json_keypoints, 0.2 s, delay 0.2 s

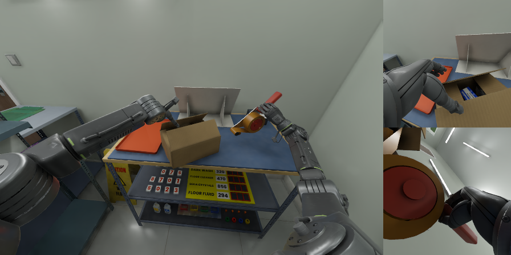R 520 -671 1066, 95 -31 8, 19 73 66, 16, tips 13 23 105, 18 52 105, 4 52 105, -11 51 102, -23 50 91. L 626 -208 1074, 14 -59 -80, -99 -7 -13, 81, tips 13 10 103, 18 -90 104, 4 -89 106, -10 -90 102, -24 -88 86. Base. Head -28 33. Camera 133 -46 1366, 74 -39 -55, -47 -88 0
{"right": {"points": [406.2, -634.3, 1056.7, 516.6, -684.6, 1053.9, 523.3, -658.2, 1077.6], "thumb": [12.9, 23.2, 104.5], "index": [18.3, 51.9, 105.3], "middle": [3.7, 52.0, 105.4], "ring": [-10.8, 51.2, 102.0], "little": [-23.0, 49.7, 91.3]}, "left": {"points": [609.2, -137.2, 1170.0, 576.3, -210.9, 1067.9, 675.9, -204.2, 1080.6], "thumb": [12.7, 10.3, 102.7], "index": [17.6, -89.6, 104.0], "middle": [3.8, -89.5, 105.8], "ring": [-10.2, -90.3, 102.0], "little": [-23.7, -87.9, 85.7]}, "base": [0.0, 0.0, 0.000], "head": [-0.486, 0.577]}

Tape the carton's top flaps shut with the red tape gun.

{"right": {"points": [436.4, -612.4, 1052.6, 550.9, -649.7, 1055.9, 553.7, -634.1, 1069.5], "thumb": [14.3, 60.2, 85.5], "index": [16.8, 35.5, 99.1], "middle": [3.9, 46.3, 103.5], "ring": [-9.9, 46.8, 100.6], "little": [-21.4, 45.2, 89.8]}, "left": {"points": [609.5, -135.1, 1145.6, 575.4, -208.6, 1043.8, 675.1, -201.2, 1054.8], "thumb": [13.4, 10.8, 103.1], "index": [17.8, -89.5, 103.9], "middle": [3.8, -89.3, 105.8], "ring": [-10.0, -89.7, 102.5], "little": [-23.9, -88.1, 85.4]}, "head": [-0.484, 0.580]}
